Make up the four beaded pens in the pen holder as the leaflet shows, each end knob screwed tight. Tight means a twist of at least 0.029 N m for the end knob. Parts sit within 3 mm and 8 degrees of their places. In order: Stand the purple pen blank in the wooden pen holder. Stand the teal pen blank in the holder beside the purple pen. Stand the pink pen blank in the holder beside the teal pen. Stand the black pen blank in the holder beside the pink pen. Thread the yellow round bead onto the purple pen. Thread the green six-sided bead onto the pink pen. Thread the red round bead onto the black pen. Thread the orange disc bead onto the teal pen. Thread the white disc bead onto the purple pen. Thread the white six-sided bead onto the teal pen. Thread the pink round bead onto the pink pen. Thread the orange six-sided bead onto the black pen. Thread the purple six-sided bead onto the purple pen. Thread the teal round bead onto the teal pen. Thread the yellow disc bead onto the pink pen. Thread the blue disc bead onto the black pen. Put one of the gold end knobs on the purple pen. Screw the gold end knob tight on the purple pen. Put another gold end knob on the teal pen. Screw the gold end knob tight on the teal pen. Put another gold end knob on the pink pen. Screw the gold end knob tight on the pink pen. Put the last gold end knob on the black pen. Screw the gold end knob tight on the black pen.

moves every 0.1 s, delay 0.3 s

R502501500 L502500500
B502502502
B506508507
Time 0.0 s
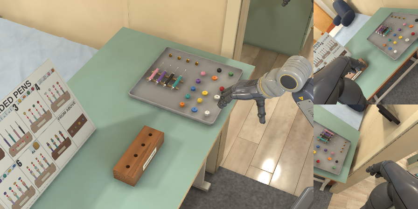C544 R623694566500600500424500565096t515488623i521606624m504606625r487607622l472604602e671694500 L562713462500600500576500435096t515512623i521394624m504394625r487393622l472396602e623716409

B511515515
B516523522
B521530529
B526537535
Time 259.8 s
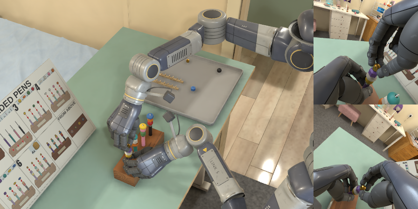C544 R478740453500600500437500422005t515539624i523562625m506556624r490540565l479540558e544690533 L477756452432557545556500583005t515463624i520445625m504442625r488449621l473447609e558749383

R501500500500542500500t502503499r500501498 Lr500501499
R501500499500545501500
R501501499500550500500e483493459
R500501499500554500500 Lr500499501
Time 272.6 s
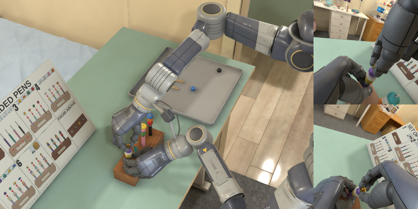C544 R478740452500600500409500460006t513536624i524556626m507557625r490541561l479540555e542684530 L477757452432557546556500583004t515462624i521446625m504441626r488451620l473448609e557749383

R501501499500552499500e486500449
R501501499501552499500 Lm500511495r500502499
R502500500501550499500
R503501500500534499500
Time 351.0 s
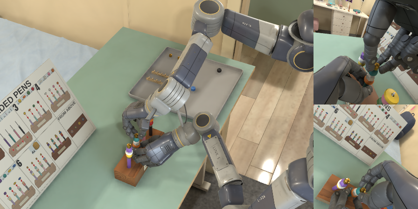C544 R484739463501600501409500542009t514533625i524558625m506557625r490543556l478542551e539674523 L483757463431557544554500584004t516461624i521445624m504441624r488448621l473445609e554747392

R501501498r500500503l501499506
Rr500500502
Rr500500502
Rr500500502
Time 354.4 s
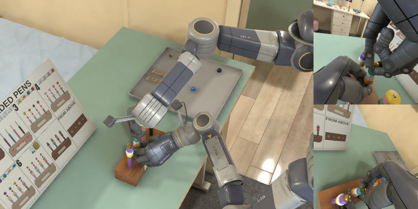C544 R484740462500600500474500597002t510537624i524553625m506555625r491541557l479540552e533679501 L483757463431557544554500584004t515461624i520445625m504441625r488448621l473445609e554747392

Rt502503499i499498499m500499499 Lt500496499i500502499m500502499
Rt500498500i500501500m500502500r500500501l500499501 Lt500501500i500499500m500499500r500499500l500499500
Rt500497500i500502500m500503500 Lt500502500i500497500m500498500r500497500l500498500
Rt500496500i500504500m500504500 Lt500503500i500496500m500497500r500496500l500496500
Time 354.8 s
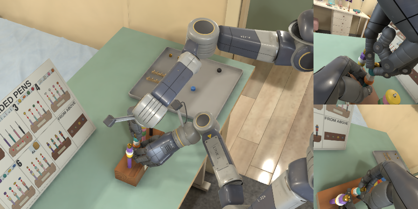C544 R484740463500600500474500597001t511538624i524554625m506554625r490542556l478542551e533680501 L483757464431557544554500584004t515461624i520445625m504441625r488448621l473445609e554747392

Rt501496500i500504500m500504500 Lt500504500i500496500m500496500r500495500l500495500
Rt503493500i500509500m500507500r500498503l501499503 Lt500509500i500493501m500493501r500490500l499491500
Rt504496500i499507500r501497504 Lm500496501r500490501l500490500
Rr500499506 L501500500i500495500m500499500r500492501l499494500
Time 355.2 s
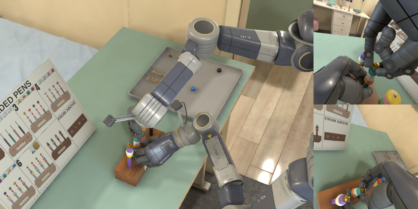C544 R484739463500600500474500597009t510534624i525557625m506558625r490542557l478541552e533679501 L483757463431557544554500584010t515464624i521441625m504438625r488445621l473442609e554747392

Rl501498503 Lm500501500r500496501l499494500
R501499500t501500500r500500503 L502499499l499498500
R501489500r500500502l501499503e501488499 L507495496r500499500
R503479504r500500502e503476502 L515490494e501501495
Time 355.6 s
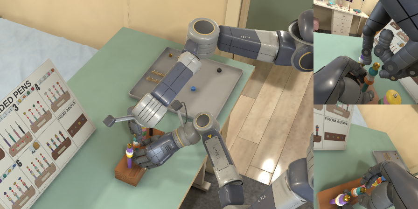C544 R484739463500600500474500597020t514529624i524564625m506564625r490540562l479540555e533679501 L483757463431557544554500584024t515472624i521435625m504433625r488435622l473433609e554747392

R508479520500496500500e507468520 L524486498
R512485539500493500500r500501501l500501501e512472540 L528486507
R515493551500492500500e517480551 L521495523
R516499555500492500500r500500501e521488553 L508506533
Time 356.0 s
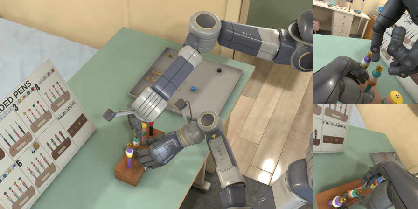C544 R484733464500600499473501596020t514529624i524565625m506564625r490540565l479538558e534674501 L488753462431557544554500584024t515473624i521434625m504434625r488433622l472431609e555748391

R516501555500491500500l500500501e526490552 L496512526
R516501554500491500500e531490550 L489512514
R516502552501491499500e534496548 L489510506
R516504551501491500500e537505547 L492508503t500496500i500502500m500504500r500504500l500504500
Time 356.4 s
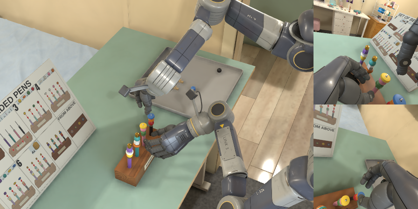C544 R491731486500600500462500592020t514529624i524565625m506564625r490540566l479539559e541665522 L494753471431557544554500584024t515473624i521434625m504434625r488433622l472431609e553746397

R516509551500492500500e540515546 L497505502t500495500i500503500m500505500r500505500l500505500
R516513552500492500500e543523543 Lm500505500r500505500
R515516551500491500500e546525538 Lt500496500i500503501m500505500r500505500l500505500
R515518549500491500500e548517531 Lt500496500i500503501m500505500r500505500
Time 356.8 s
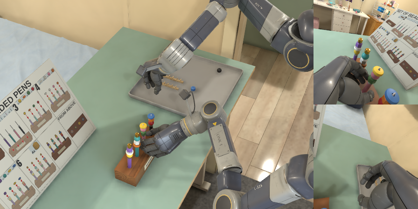C544 R497732509500600500449500586020t514529624i524565625m506564625r490540566l479539559e556664544 L490756475431557544554500584021t515471624i521435625m504436625r488435622l472433609e551744401

R515519549500492500500e546511523 Lt500496500i500504500m500501500r500505500l500504500
R515520549501492500500e547508519 Lt500496500i500507499r500505500l500504500
R515520549501491501500e546507514 Lt500496500r500505500l500504500
R515520549500491501500e544508510 Lt500499500i500501500m500502499r500503500l500505500
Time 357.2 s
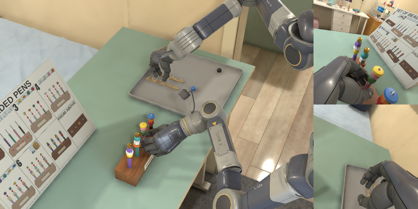C544 R503738529500600500440501580020t514529624i524565625m506564625r490540566l479539559e577673560 L490757475431557544554500584013t515467624i521438626m504440626r488441622l473438609e551744401

R515519550500492501500e542508507 Lt501493498i500503499m500504499
R515520549500492500500e536508504 Lt502487495i500507497m500506498
R515519549500491500500e533507502
R515519549500491501500e526506500 Lt501487495i500508497m501506498r500501500l500501500
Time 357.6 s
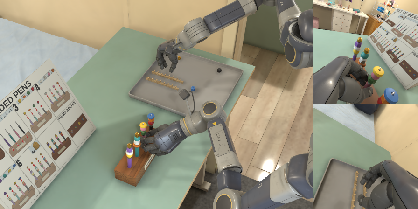C544 R509747551500600500430500571020t514529624i524565625m506564625r490540566l479539559e597676567 L490756475431557544554500584009t515464625i521441626m504440626r488446622l473442609e551744401

R515519549501491501500e520505499
R515519549501491500500
R515518549500491500500 Lt501488496i499508497
R514518546500492501500
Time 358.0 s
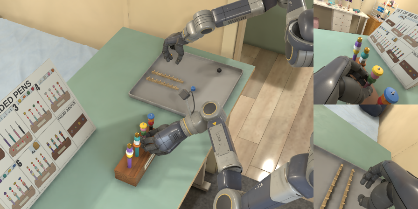C544 R517756576500600500420500560020t514529624i524565625m506564625r490540566l479539559e612680568 L490757475431557544554500584006t515462624i521441625m504441626r488447622l473445609e551744401

R512515537501494501500e505517499
R508510525501495500500e501512499
R505505512
hold
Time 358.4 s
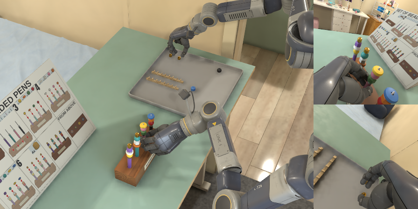C544 R522764595500600499414500551020t514529624i524565625m506564625r490540566l479539559e617686567 L490757475431557544554500584007t515462624i521441625m504441626r488447622l473445609e551745401

hold
hold
L501500499
hold
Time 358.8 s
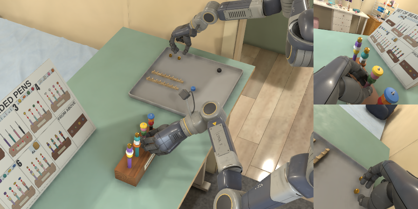C544 R524766602500600500412500547020t514529624i524565625m506564625r490540566l479539559e618689567 L490757475431557544554500584007t515463624i521441625m504441626r488447622l473445609e551744401

R500500499
R500499498
R500499498
hold
hold
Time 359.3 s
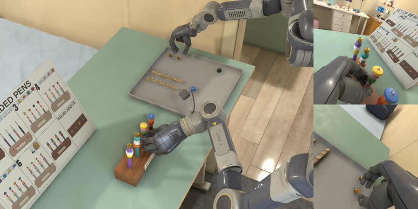C544 R524766602500600500412500547020t514529624i524565625m506564625r490540566l479539559e618689567 L490756475431557544554500584007t515463624i521441625m504441626r488447622l473445609e551744401

R500509499
R498517499500499500500
R498518499
R500514499
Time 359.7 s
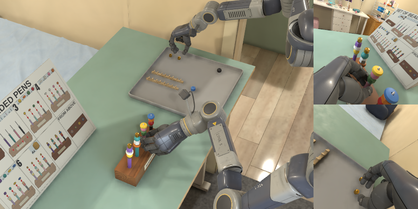C544 R524766602500600500412500547020t514529624i524565625m506564625r490540566l479539559e618689567 L490756475431557544554500584007t515463624i521441625m504441626r488447622l473445609e552744401

R502508498
hold
R501500499
Rt501503500i500496500m500497500
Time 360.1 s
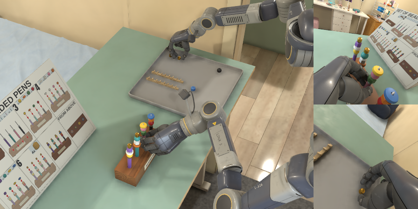C544 R523773602500600500411500546020t514529624i524565625m506564625r490540566l479539559e616694567 L490756475431557544554500584007t515463624i521441625m504441626r488447622l473445609e551744401

Rm500496500
Ri500495500
Rt500503500i500495500m501496500
Ri500495500m501496500 Lt503488496m500506497
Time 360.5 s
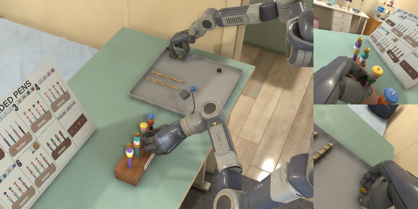C544 R523773602500600500411500546018t515530624i524563625m506563625r490540566l479539559e616694567 L490756475431557544554500584007t515463624i521441625m504441626r488447622l473445609e552744401

Rt500502501i500495500m500496501
Rt500503501i500495500m500496500
Rt500499500i500495500m500495500
Rt500501500i500499500m500499500
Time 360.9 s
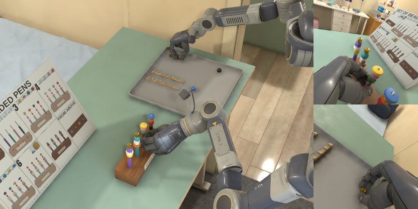C544 R523773602500600500411500546009t515533624i524557625m507558625r490540566l479539559e616694567 L490756475431557544554500584006t515463624i521441625m504441626r488447622l473445609e551744401

Rt501506498i499498499m500498499r500500499l500500499
R501499499t501508498r500500497l500500498
R501490499t501508498i499497499m500498499l501500497e501490501
R500480497m499497499r500500497
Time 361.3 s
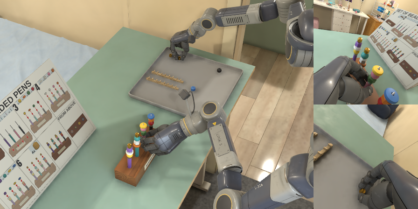C544 R523773602500600500411500546008t515532625i524554626m507555626r490540566l479539559e616694567 L490757475431557544554500584006t516463624i521442625m504441625r488447622l473445609e551744401

R498478488500495500500r500500497l501501498
R495480478500489500500l500501498
R492482469500485500500
R491485464500483500500r500501498l500501499e501496500 Lt501488496
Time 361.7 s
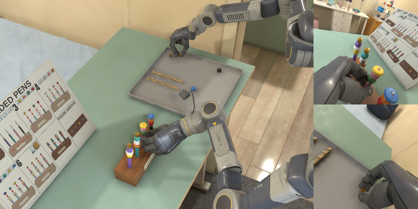C544 R523769601500600500411500546006t515534624i524555626m507556626r490540563l479539557e617691567 L490757475431557544554500584006t516463624i521442625m504441625r488447622l473445609e551744401

R491486462500482500500e501495500
R491486462500481500500e499499500
R491486461500481500500e495499501
R491487461499482500500e493499501 Le499500501
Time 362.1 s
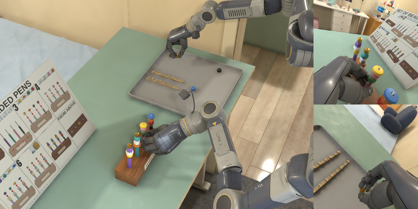C544 R520761589500600500404500527006t515534624i524555626m506555626r490540561l479540555e618688567 L490756475431557544554500584006t516463624i521442625m504441625r488447622l473445609e551744401

R491487461499482500500e491500501
R490486462500482501500e488500501 Li500508498
R491487461500482500500e488501501
R491486461499482500500t500505499e484500501
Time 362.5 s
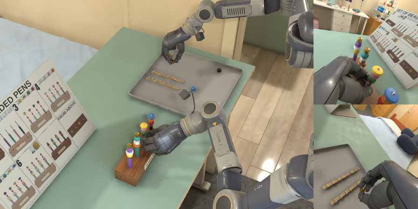C544 R515754571500600500400500496006t515534624i524555626m506555626r490541560l479540554e617688567 L490756475431557544554500584006t515463624i521442625m504441625r488447622l473445609e551745401

R491486462500481500500e483498501
R490486462500481500500e479500500
R491486462500482500500e478499500 Le500497501
R491487462500482500500e476498499
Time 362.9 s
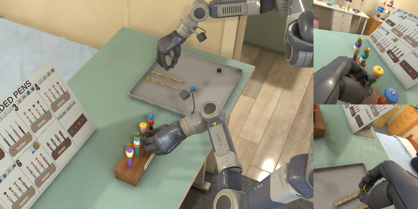C544 R510748554500600500405500468006t515534624i524555626m506555626r490541560l479540554e612687568 L490757475431557544554500584006t515463624i522442626m504441625r488447622l473445609e551744401

R491487461499482500500e473498498
R490485461499482500500
R491486462500482500500
R491487462500482500500
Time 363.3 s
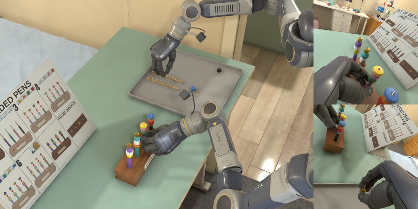C544 R506742538500600500418500443006t515534625i524555626m506555626r490541560l479540554e603687568 L490757475431557544554500584006t515463624i522442626m504441625r488447622l473445609e552744401

R491487461500482500500e467495492
R491488461500482500500e466494490
R491490461500482500500e466497488
R491493461499482500500e464500485
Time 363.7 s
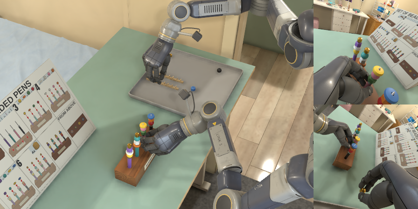C544 R501736522500600500437500423006t515534625i524555626m506555626r490541560l479540554e591686566 L490757475431557544554500584006t515463624i522442626m504441625r488447622l473446609e552744401

R491495460499481501500e464499483
R491497460500481501500
R491499459500482500500
R490501459500482500500t499506499
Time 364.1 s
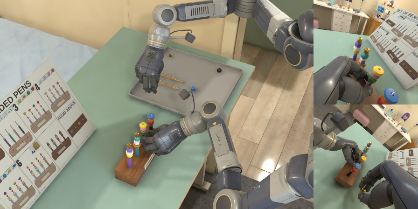C544 R496732505500600499461500408006t515534625i524555626m506555626r490541560l479540554e576685561 L490756475431557544554500584006t515463624i522442626m504441625r488447622l473446609e551744401

R491502460500482500500e465500471
R492501462500483500500
R493501469500487501500
R496501479500491501500
